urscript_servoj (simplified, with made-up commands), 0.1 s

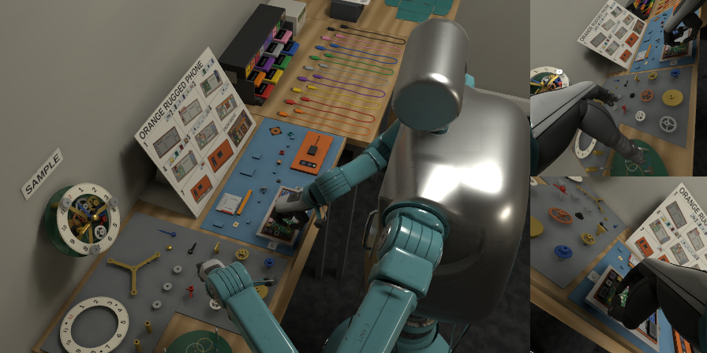R joints 26 11 -64 118 -11 -102 64, 366 -15 30, -1 0 -100, 100 -5 -1, 0, tips 17 35 107, 19 56 108, 6 44 65. L joints 22 73 -20 123 76 -59 -3, 422 302 149, 0 0 -100, -77 64 0, 96, tips 15 12 123, 21 -106 124, 4 -106 125. Torso joints 317. Base. Camera 88 891 1253, 24 -64 -73, -94 -34 -1
right: servoj([0.4540, 0.1985, -1.1094, 2.0654, -0.1977, -1.7728, 1.1152])
right: rq_move(255)
right: set_thumb([0.017, 0.035, 0.107])
right: set_index([0.019, 0.056, 0.108])
right: set_middle([0.006, 0.044, 0.065])
left: servoj([0.3862, 1.2733, -0.3440, 2.1427, 1.3288, -1.0309, -0.0540])
left: rq_move(0)
left: set_thumb([0.015, 0.012, 0.123])
left: set_index([0.021, -0.106, 0.124])
left: set_middle([0.004, -0.106, 0.125])
set_torso([0.317])
set_base([0.000, 0.000, 0.0000])

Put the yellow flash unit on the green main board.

right: servoj([0.4496, 0.2076, -1.1162, 2.0553, -0.2046, -1.7457, 1.1182])
right: set_thumb([0.018, 0.039, 0.105])
right: set_index([0.020, 0.052, 0.107])
